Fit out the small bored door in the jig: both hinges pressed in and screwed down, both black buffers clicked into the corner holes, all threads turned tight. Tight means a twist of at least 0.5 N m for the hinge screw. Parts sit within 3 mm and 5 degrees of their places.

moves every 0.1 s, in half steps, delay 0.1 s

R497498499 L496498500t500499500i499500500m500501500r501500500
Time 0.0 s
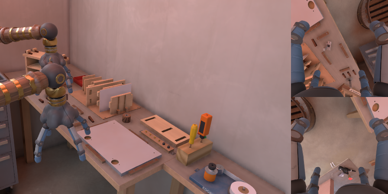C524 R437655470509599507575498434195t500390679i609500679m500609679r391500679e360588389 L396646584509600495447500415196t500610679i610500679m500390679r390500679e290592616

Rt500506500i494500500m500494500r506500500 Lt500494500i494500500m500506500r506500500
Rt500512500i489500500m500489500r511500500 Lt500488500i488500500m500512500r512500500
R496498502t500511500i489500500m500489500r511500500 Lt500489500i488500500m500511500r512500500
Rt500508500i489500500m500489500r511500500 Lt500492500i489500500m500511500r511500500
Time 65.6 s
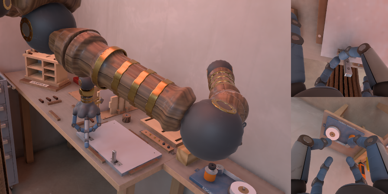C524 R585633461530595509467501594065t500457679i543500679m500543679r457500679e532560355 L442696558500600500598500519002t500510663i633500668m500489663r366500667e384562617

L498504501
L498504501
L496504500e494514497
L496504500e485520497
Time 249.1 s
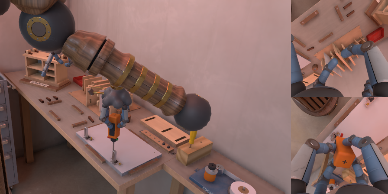C524 R481654514500600504575497566032t500477675i533492678m517528677r482511674e541588426 L395633633508595530417490554019t500519663i646500658m500481663r355500659e303508600

hold
hold
hold
R499512494
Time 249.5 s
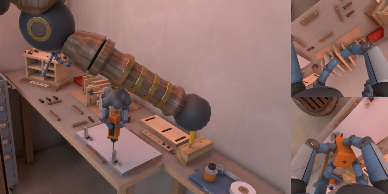C524 R481654514500600504575497566032t500477675i533492678m517528677r482511674e541588426 L395633633508595530417490554019t500519663i646500658m500481663r355500659e303508600

Rt501536473m479444451r545485457
Rt501536473i439513448
R502512495t501536474
Rt501536473
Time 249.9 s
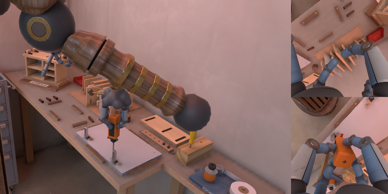C524 R481655514500600504575497566032t500477675i533492678m516528677r482510674e541588426 L395633633508595530417490554019t500519663i646500658m500481663r355500659e303508600

Rt501536473
Rt501536473r545485457
R499512494t502536473m479444450
Rt502536473r545485457
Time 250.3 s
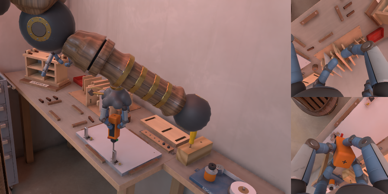C524 R481655514500600504575497566032t500477675i533492678m516528677r482510675e541588426 L395633633508595530417490554019t500519663i646500658m500481663r355500659e303508600

Rt502536473
Rt502536473i439513448
R501512493t502536473r545484457
Rt502536473m479444450
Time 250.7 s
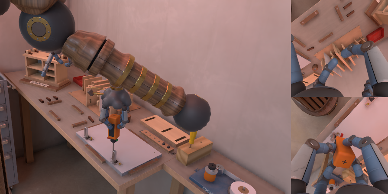C524 R481655514501600504575497566032t500477675i533492678m516528677r482510675e541589426 L395633633508595530417490554019t500519663i646500658m500481663r355500659e303508600

Rt502536473
Rt502536474i439514448m477444451
Rt502536474
R500508496498506496500t502536474
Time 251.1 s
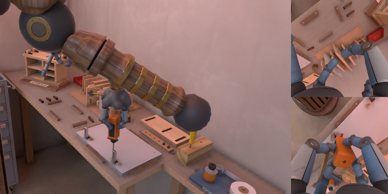C524 R481655513500600504574497567032t500477675i533492678m517528677r482510674e541588426 L395633633508595530417490554019t500519663i646500658m500481663r355500659e303508600

R501502497499498498500t502536474r545483458
R501498497500488500500t502536473m477444450
R500496496500478500500t502536473i439514447r545484457
R502496495502472499500t502537472r546485456e511474508
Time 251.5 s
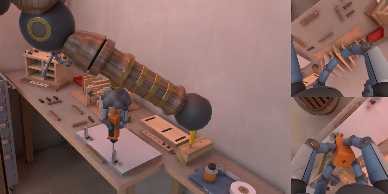C524 R481655514500600504569497572033t500476676i533493678m514528677r481509675e542587426 L395633633508595530417490554019t500519663i646500658m500481663r355500659e303508600

R500496496502468499500t502537472m482444450
R500494496500468500500t502538472i441510448m486444450r549489454
R500492496500468500500t502538472i442508450m490444451
R500492496500468500500t502539471i443506450m493444451r552494453
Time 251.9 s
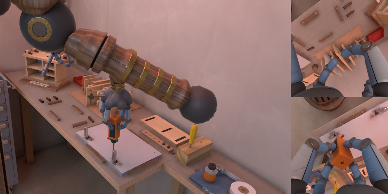C524 R481655513499600504548497588034t500475676i530498678m504528678r476503677e544581427 L395633633508595530417490554019t500519663i646500658m500481663r355500659e303508600

R499492498501468502500t501539471i444503451m497444451r553497452
R499492498501470502500e509474509
R498490496501480502500t501539471i446498452m503444451r555501451e507478508
R498486496501490502500
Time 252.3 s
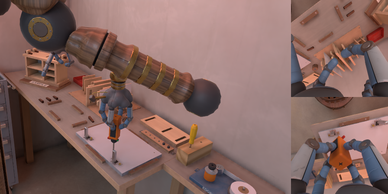C524 R481654513499600504524497597034t500475677i527502678m498528678r473499678e547576429 L395633633508595530417490554019t500519663i646500658m500481663r355500659e303508600

R498476501501498502500i446497452m504444451r555503450
R491468509504506500500
R472464524512518498500i446496452m504444451r555503449
R456464540517526498500
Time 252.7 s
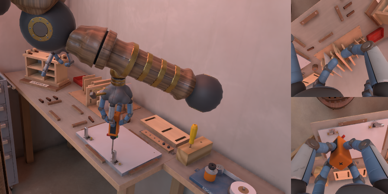C524 R480649515498600505522495598034t500475677i528499678m501528678r474502677e547574430 L395633633508595530417490554019t500519663i646500658m500481663r355500659e303508600

R443470554517534498500t499539471i445497452m502444451r554502450e476532564
R437478564516540500500e467536580
R433486569509544504500t499538471i441502450m493445452r549498455
R436492567499542507500t499538472i439505449m487445453r545494458
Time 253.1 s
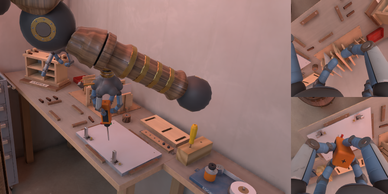C524 R470644525502599516542485590033t500475676i532492679m514528677r481508675e542581444 L395633633508595530417489554019t500519663i646500658m500481663r355500659e303508600

R441498562490538508500
R449504556486532508500i439508448m483446453r543491460e446520589
R456510545488524507500e455512571
R467514532493516504500e465510549
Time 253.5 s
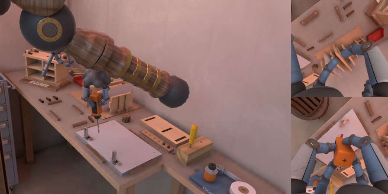C524 R455643542501600510570492571031t500476676i533490679m518527676r483511673e530589465 L395633633508595530417490554019t500519663i646500658m500481663r355500659e303508600

R479514516496510502500
R490510508
R496508502t500537472i439509448m482445453r543490460
R501508497
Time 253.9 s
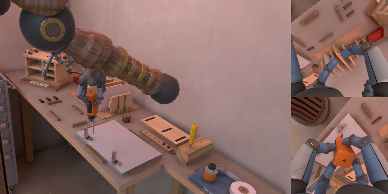C524 R450647547500600505576497565031t500476676i533490679m518527676r483511674e524591472 L395633633508595530417490554019t500519663i646500658m500481663r355500659e303508600

R500504496
R501500497
R501498497
hold
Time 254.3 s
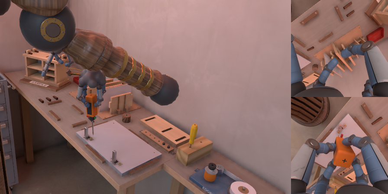C524 R450648548500600505576497565032t500476676i533491679m517527677r483511674e524592471 L395633633508595530417490554019t500519663i646500658m500481663r355500659e303508600

Ri439510447m482445453r543489460
hold
R500498496
R502502495502502504500
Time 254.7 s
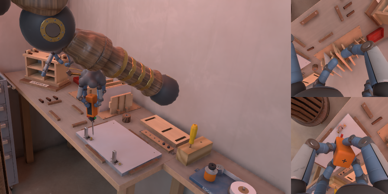C524 R450649548500600505576496565032t500476676i533491679m516528677r482510674e524592471 L395633633508595530417490554019t500519663i646500658m500481663r355500659e303508600

R503506494504500507500
R504508491505500509500
R504506491505500509500
R502504492504500507500
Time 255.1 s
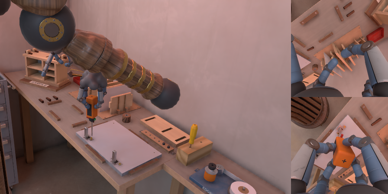C524 R451650547496600507576498564032t500476676i533492679m515528677r482510674e525594467 L395633633508595530417490554019t500519663i646500658m500481663r355500659e303508600

R500504496
R498506496t501537472m483445453r545489460
R500508496
R501508497
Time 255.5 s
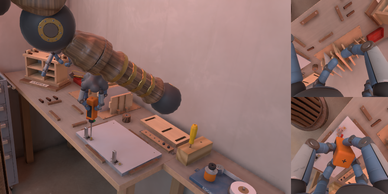C524 R451652546493599509576500564032t500476676i533492679m515528677r482509674e525596464 L395633633508595530417490554019t500519663i646500658m500481663r355500659e303508600

R501512497
R500516496
R500516496i439508449m485445452r546491457
R501518497
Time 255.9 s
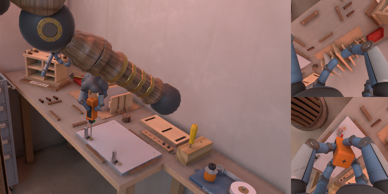C524 R451652546493599509576499565032t500476676i533492679m515528677r481509674e525596463 L395633633508595530417490554019t500519663i646500658m500481663r355500659e303508600

hold
hold
hold
R499514498
